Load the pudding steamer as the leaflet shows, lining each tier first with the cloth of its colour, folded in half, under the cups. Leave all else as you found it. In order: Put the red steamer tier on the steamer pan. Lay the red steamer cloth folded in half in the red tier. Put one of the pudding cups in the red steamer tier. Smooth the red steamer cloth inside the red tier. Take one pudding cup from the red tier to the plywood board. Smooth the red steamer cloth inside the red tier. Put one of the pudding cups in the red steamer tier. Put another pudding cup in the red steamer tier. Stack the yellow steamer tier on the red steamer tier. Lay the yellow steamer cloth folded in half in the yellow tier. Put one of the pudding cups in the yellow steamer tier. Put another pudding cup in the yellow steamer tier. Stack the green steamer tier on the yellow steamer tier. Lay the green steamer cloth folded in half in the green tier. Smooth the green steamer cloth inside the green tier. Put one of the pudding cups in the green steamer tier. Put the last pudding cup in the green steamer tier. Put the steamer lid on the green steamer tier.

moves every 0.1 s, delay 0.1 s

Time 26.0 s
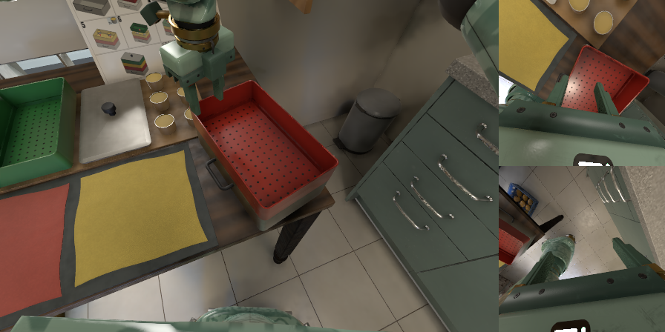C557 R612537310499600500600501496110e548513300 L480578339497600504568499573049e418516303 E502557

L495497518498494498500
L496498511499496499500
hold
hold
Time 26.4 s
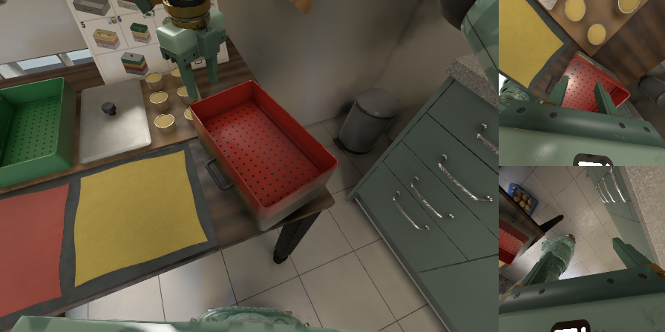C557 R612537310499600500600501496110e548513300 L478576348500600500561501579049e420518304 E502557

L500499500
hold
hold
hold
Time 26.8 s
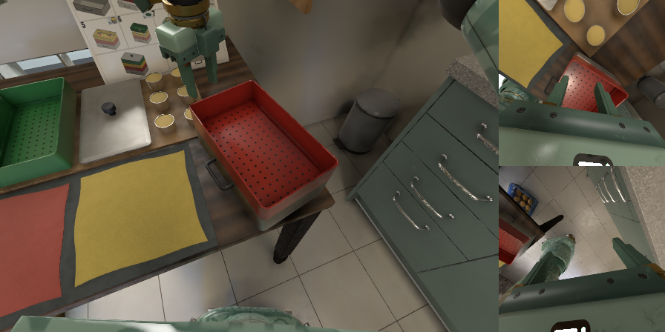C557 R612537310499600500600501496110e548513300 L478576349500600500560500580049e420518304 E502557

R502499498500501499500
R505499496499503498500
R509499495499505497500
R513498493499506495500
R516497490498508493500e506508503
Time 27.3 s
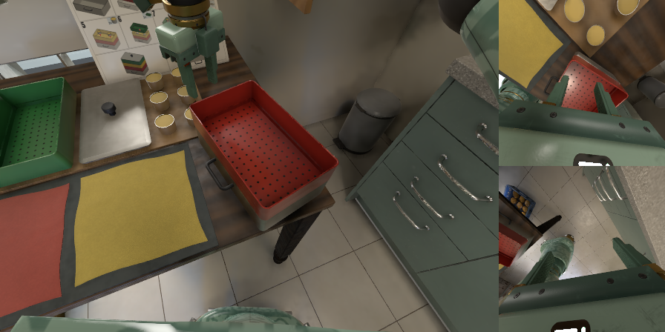C557 R614536309502600499600498492110e549515301 L478576349500600500560500580049e420518304 E502557

R519496488498511491500e507508503
R522495486498512489500e510512504
R525493484497513487500e513517505
R527490482497515485500e515520505
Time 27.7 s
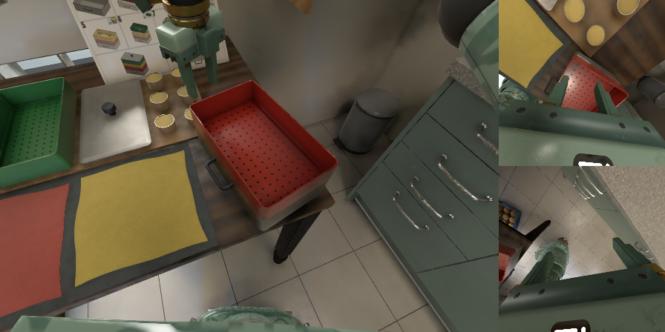C557 R623535304515599494596484477110e553519302 L478576349500600500560500580049e420518304 E502557

R528487481497516482500e517523505
R527483480496517479500e517524504
R527479479496517477500e518525503
R525474480497516474500e519528501
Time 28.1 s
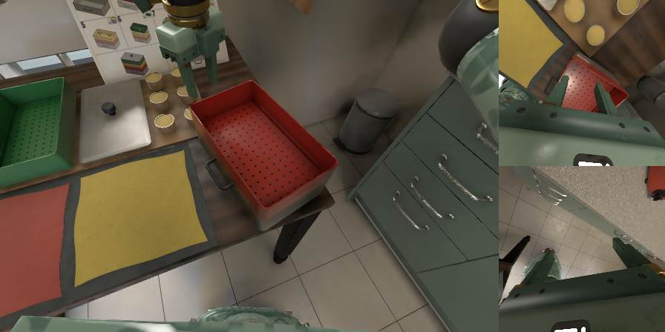C557 R635529296538591483580458457110e561528304 L478576349500600500560500580049e420518304 E502557

R522468482497516470500e521531499
R518462486496515466500e522533497
R512458492496513464500e523535495
R505454500497509461500e524536493
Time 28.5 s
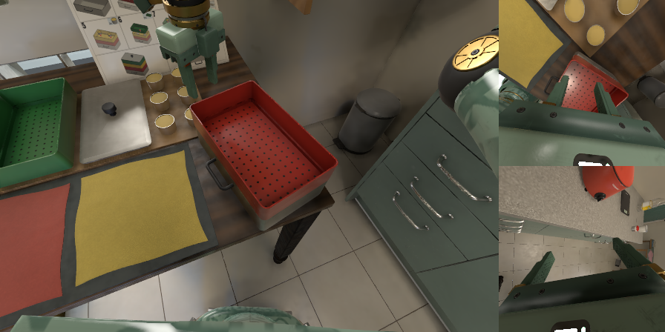C557 R645515289567565465541428444110e570541304 L478577349500600500560500580049e420518304 E502557

R497451509496505458500e525538489
R487451518495501455500e528540485
R479455523494497453500e535541479
R475462521491495456500e544538471
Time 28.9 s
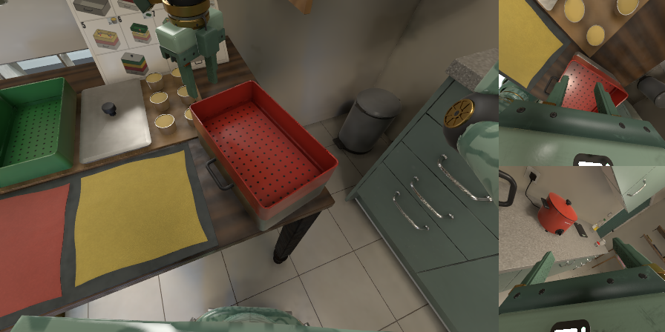C557 R644494292589512456485417447110e581556300 L478576349500600500560500580049e420518304 E502557

R474470513488495461500e551530464 L500499499
R473478509485496465500e553522458
R468485514479497467500e552515454
R460491524465505467500e551510449
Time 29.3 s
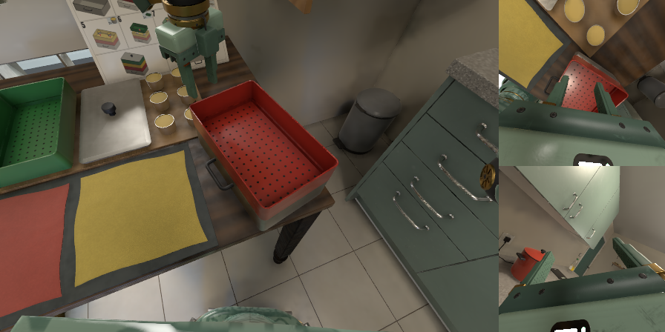C557 R632480299580452465441432458110e601570285 L478576349500600500560500580049e420518304 E502557

R453499536448524467500e546505447
R452507544442544465500e537500451
R454517547447553461500e529496457
R457531550454555457500e524493461
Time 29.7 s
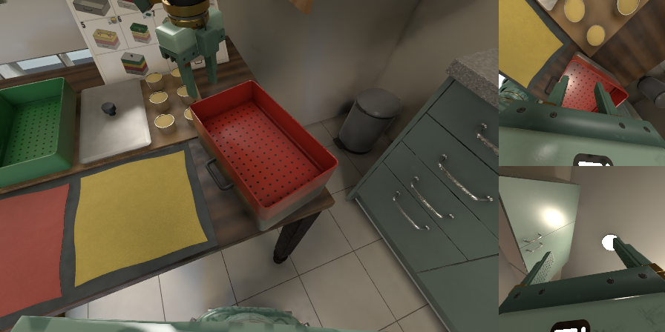C557 R612479315539408500411462525110e620573264 L478576348500600500560500580049e420518304 E502557

R459545551460554452500e522489464
R461560550465551445500e521485466
R462571546469543440500e518481471
R463573538473530440500e515479478
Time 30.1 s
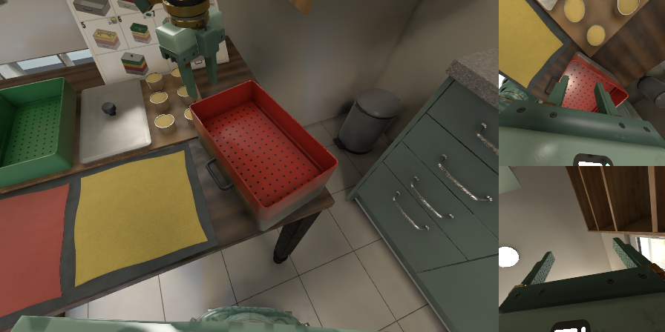C557 R593499337490413548467549581110e629569249 L478576348500600500560500580049e420518304 E502557

R462564527478515448500e511479489
R459549518480502459500e507480500
R458535509481494468500e505481506
R458529500482490472500e504481510
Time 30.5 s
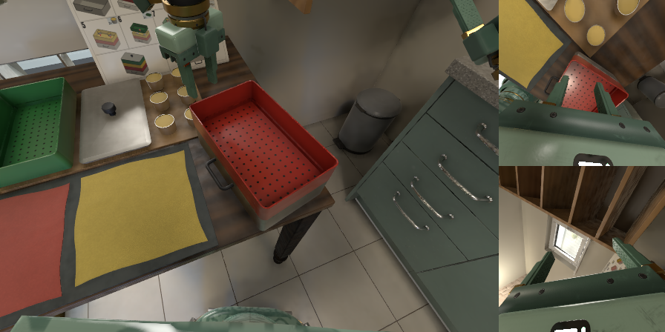C557 R576527351455458579538571559110e634561244 L478576349500600500560500580049e420518304 E502557

R461527493483488474500e503482510
R467527487484488474500e502482509
R472528481485487474500e502483508
R479527477487487474500e501483508
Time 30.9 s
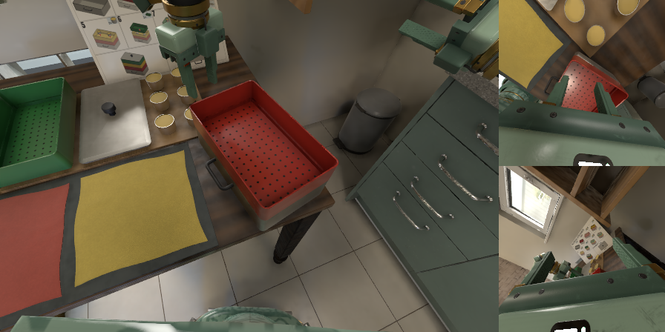C557 R560541349435501576557567548110e635554248 L478576348500600500560500580049e420518304 E502557

R486527474487487475500e501485506
R493525471488487475500e500485506
R499524470489487476500e501486504
R504521470490487477500e501486503
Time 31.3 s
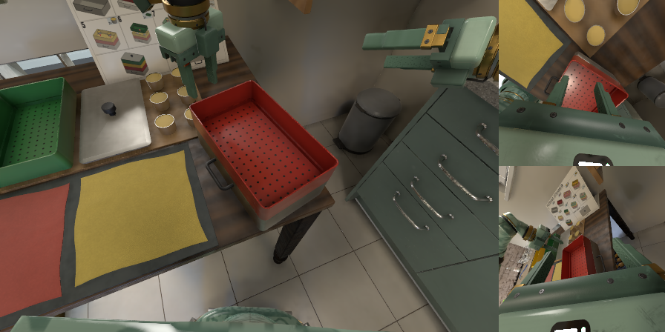C557 R554554338430541559571551548110e635547250 L478576349500600500560500580049e420518304 E502557

R508518470491487477500e501487502
R511515471492488478500e500487503
R514513472493489479500e500489502
R517510474494489480500e500490501
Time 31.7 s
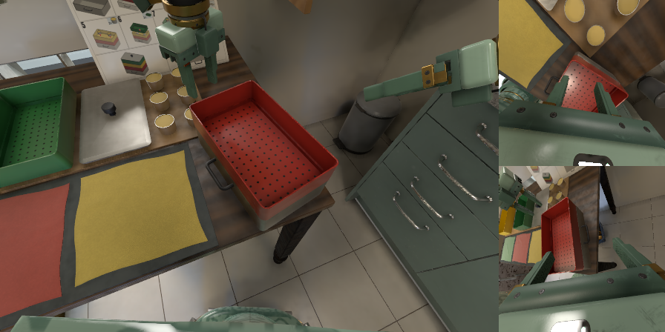C557 R557563326441570539576533556110e636541251 L478576349500600500560500580049e420518304 E502557

R519507476494489482500e501490499
R519505478495489483500e501491499
R518504481496490484500e500492501
R518502483496491486500e500492500
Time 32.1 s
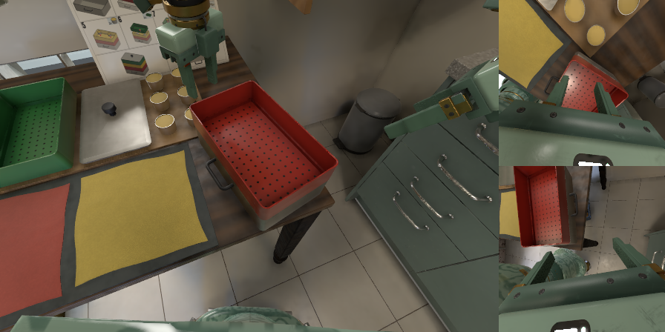C557 R566568315458587524573517566110e636537250 L478576349500600500560500580049e420518304 E502557

R517500485496492487500
R516499487497492488500
R514499489498493490500
R512498491498494491500
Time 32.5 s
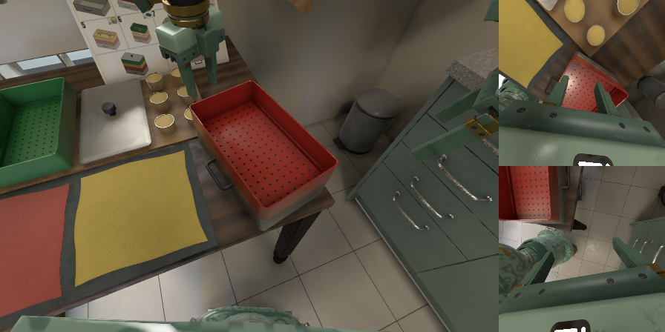C557 R574568308474595515567507574110e636535250 L478576349500600500560500580049e420518304 E502557

R511497493499495493500
R509498495499496494500
R506499496499498496500e501495498
R504499497499499497500
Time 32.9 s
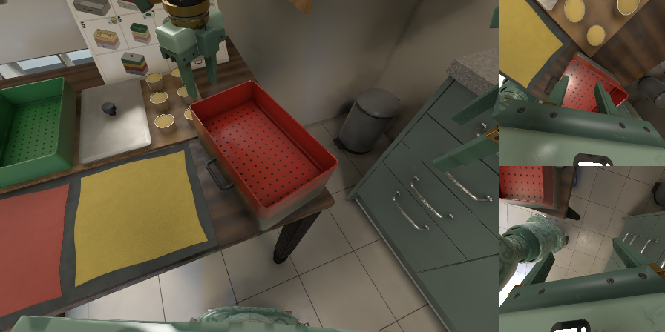C557 R579568305484598511562501579110e636534249 L478576349500600500560500580049e420518304 E502557

R502499498500499498500
hold
hold
B500500501
B500500507
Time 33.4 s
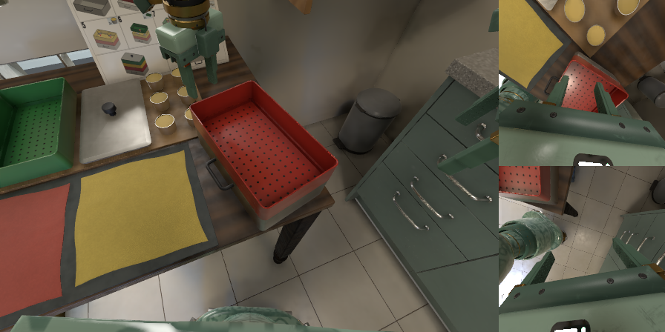C557 R580568304486598511561500580110e636532249 L478577349500600500560500580049e420518304 E502557

B501501516
B502502526
R499499500 B502502535
B502503543
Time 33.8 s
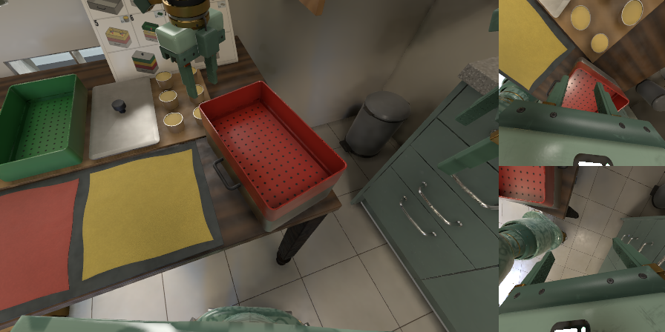C557 R580568304486598511561500580110e636532249 L478576349500600500560500580049e420518304 E502557

B502504551
B503504558
B503504565
B503504570
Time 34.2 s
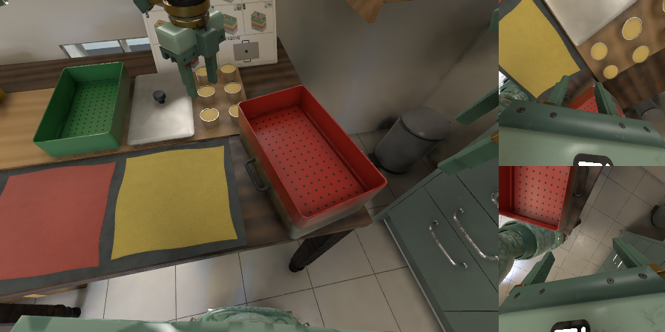C557 R580568304486598511561500580110e636532249 L478576349500600500560500580049e420518304 E502557

B503505573
B504506576
B504505579
B504505579
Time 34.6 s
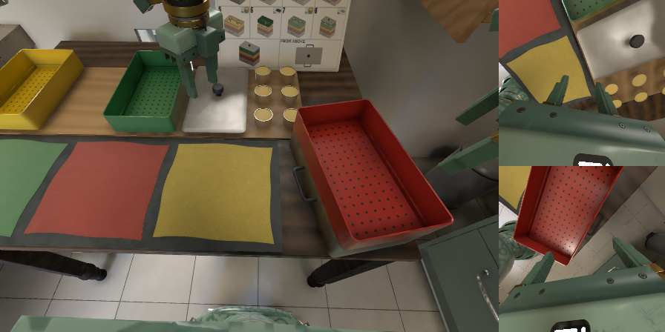C557 R580568304486598511561500580110e636532249 L478576349500600500560500580049e420518304 E502557

B504505578
B503505577
B503505574
B504505570
